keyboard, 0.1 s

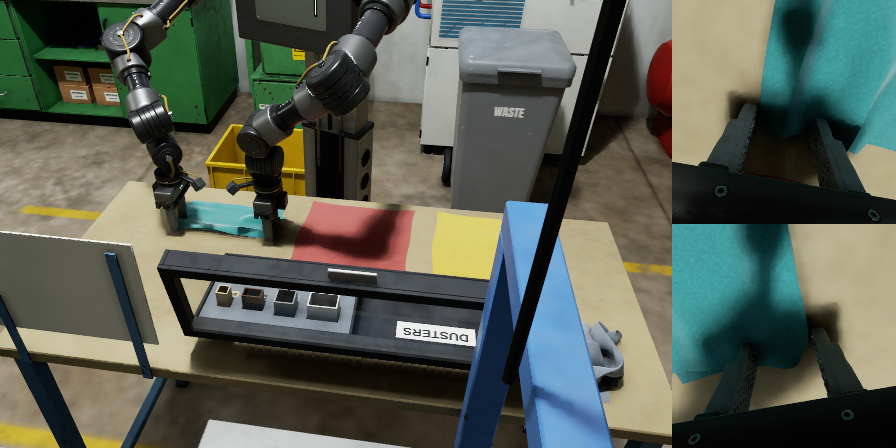R -412 870 1190, 0 100 0, -16 0 -99, 48. L -166 870 1149, 1 100 1, 16 -1 99, 47. Base. Camera 884, 0 60 80, 100 0 0

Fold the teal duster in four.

R> r3 L> r4
